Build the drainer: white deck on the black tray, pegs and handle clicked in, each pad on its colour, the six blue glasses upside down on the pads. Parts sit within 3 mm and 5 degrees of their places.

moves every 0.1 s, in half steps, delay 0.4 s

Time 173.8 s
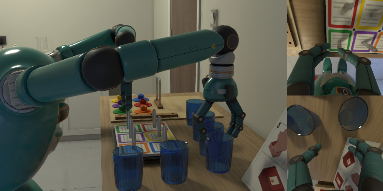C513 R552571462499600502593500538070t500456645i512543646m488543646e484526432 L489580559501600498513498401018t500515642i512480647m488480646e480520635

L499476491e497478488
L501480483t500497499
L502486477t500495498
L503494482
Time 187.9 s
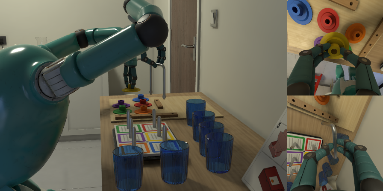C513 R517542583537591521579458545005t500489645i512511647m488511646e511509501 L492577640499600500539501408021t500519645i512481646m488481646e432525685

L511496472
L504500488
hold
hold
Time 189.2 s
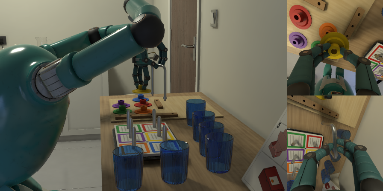C513 R518542573538591518582458538005t500489645i512511647m488511646e505509491 L504574614500600500542500409021t500519645i512481646m488481646e452523668

B500500441
B500500452
B500500466
B500500483
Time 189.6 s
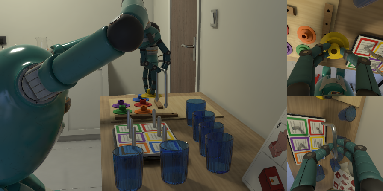C513 R518542547541591510588458521005t500489645i512511647m488511646e489509469 L513574590500600500523500403021t500519645i512481646m488481646e473523653

hold
hold
hold
hold
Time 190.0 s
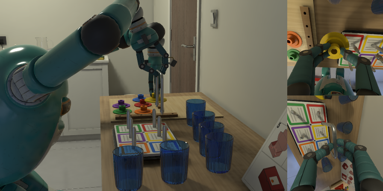C513 R516542533542591505590458511005t500489645i512511647m488511646e479509459 L515574576500600500512500401021t500519645i512481646m488481646e482523644

R492510498
R483522496
R471542495
R461560494
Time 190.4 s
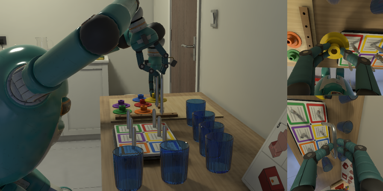C513 R516542533542591505590458512005t500489645i512511647m488511646e479509459 L515574577500600500512500401021t500519645i512481646m488481646e482523644

R455568493
R457566492
R470550493
R482532497
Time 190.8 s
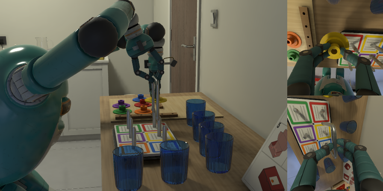C513 R511551532542591505590458512005t500489645i512511647m488511646e478512456 L515574577500600500512500401021t500519645i512481646m488481646e482523644

R493516500
hold
hold
R500498500
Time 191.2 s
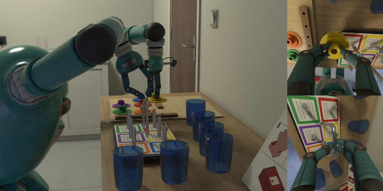C513 R504562531542591505590458512005t500489645i512511647m488511646e477515453 L515574577500600500512500401021t500519645i512481646m488481646e482523644

hold
hold
hold
R500500500t500517491i500485493m500486494
R502502499t500525486i500479490m500480491
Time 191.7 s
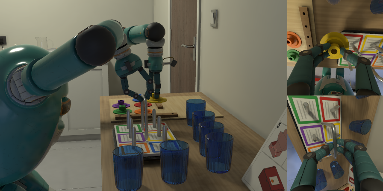C513 R504563531542591505590458512005t500489645i512511647m488511646e477515453 L515574577500600500512500401021t500519645i512481646m488481646e482523644

R502504499i500479489m500480490
R502504499
R502504499
hold
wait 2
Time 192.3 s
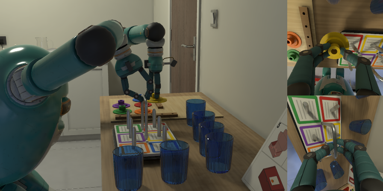C513 R504563531542591505590458512004t500490645i512510646m488510646e477516453 L515574577500600500512500401021t500519645i512481646m488481646e482523644

hold
hold
hold
R503500501
R503502501
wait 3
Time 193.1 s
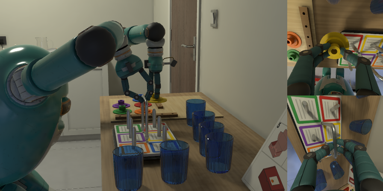C513 R505564531542591505590458512004t500489645i512510646m488510646e477516453 L515574577500600500512500401021t500519645i512481646m488481646e482523644

R502500499
R502502499
R502504499
R500506500
R500508500
R500508500
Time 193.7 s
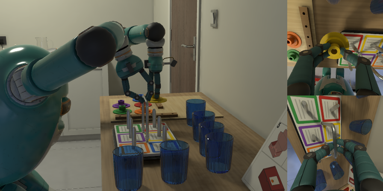C513 R505564531542591505590458512004t500489645i512510646m488510646e477516453 L515574577500600500512500401021t500519645i512481646m488481646e482523644

R500506500
R500504500 Lt500489496m500510496
hold
hold
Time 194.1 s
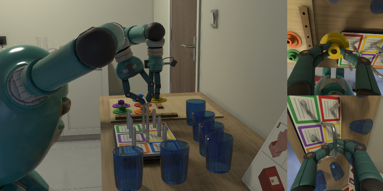C513 R505566531542591505590458512004t500489645i512510646m488510646e478517453 L515574577500600500512500401021t500519645i512481646m488481646e482523644

hold
R500500500t500513494i500489496m500490496
R500502500t500501500i500499500m500499500
Rt500499500i500501500m500501500
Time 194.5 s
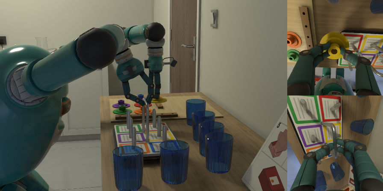C513 R505567531542591505590458512004t500489645i512510646m488510646e478517453 L515574577500600500512500401021t500519645i512481646m488482646e482523644

R499500498t500497500i500503500m500503500
R497494499t500497499i500503499m500503499e494490499
R494486499
R493478500500500504500i500502500m500502500
R493476500499500510500t500503501i500497501m500497501
R498484501497500518500t500503501
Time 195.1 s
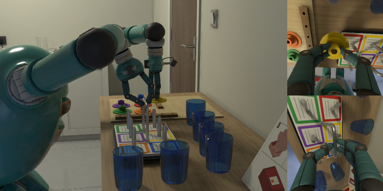C513 R505566531542591505590458512010t500486645i512513646m488513646e477516453 L515574577500600500512500401021t500519645i512481646m488482646e482523644

R506494501497500528500t500503501i500495500m500495500
R510498501497500533500t500505500i500494500m500494500
R511500503497498533500t500505500i500494500m500494500
R508500502496498531500t500505500i500494500m500495500
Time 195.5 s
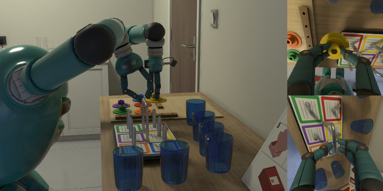C513 R503562531535593505593464512009t500487645i512513647m488513647e477515454 L515574577500600500512500401021t500519645i512481646m488482646e482523644

R508502502495500529500t500503499i500497499m500497499
R506508501498500523500t500512495i500491496m500491496
R503516501499500513500t500520489i500484492m500484492
R502520499499500506500t500524484i500480489m500480489
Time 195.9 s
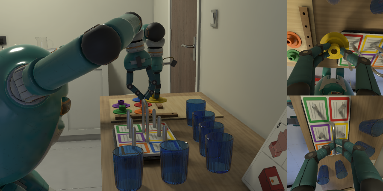C513 R505562531512599502598488513000t500492646i512506647m488507647e481516458 L515574577500600500512500401021t500519645i512481646m488482646e482523644

R500524500t500517490i500486493m500486493
R499530498
R499532498
Rt500516490i500486493
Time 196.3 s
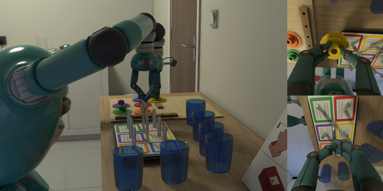C513 R506563531501600501599499513000t500498643i512502645m488502645e484517460 L515573577500600500512500401021t500519645i512481646m488482646e482523644

Rt500517490m500486493
Ri500485493m500485493
Rt500518489i500485492
Rt500519488i500484492m500484492
R496532498
R496532498t500519488i500484492
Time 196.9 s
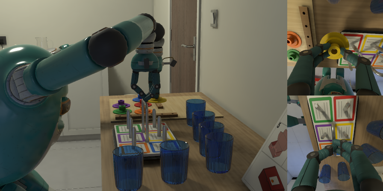C513 R506564531501600501599499513000t500499642i512501644m488501644e484517460 L515574577500600500512500401021t500519645i512481646m488482646e482523644

R494528499
R494520499
R494510499e498496501
R494500499
R496488498
R499478498
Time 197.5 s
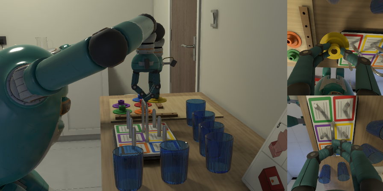C513 R506564531501600501599499513000t500499642i512500643m488501643e484517460 L515574577500600500512500401021t500519645i512481646m488482646e482523644

R500480500m500484491
R501490502
hold
R500500500
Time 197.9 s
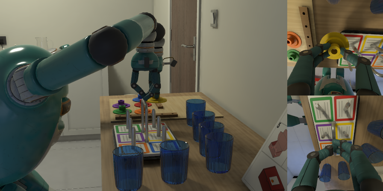C513 R505561531500600500599500513000t500499642i512501644m488501644e483516460 L515573577500600500512500401021t500519645i512481646m488482646e482523644

Rt500517489i500486492m500486492
Rt500511494i500491496m500491496
Rt500507495i500494497m500494497 L501500497t500486495i500511496m500511496
R502496496t500500498i500502499m500502499 L501498487t500478490i500518493m500518493
R504492491t500485501i500515501m500515501 L503494475t500474488i500521492m500520492
R509490473t500475502i500524502m500524502 L506492449
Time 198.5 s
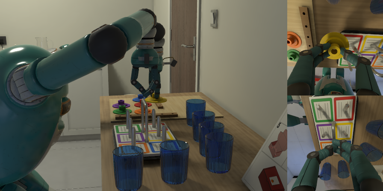C513 R505560531500600500599500513000t500499642i512501645m488501645e483515461 L515573577500600500512500401021t500519645i512481646m488482646e482523644

R515494453t500476503i500523503m500523503 L510490425m500520492
R524502426t500486501i500514501m500514501 L510492404
R532508409m500505500 L513496393m500521491
R534516400t500499501 L513502390
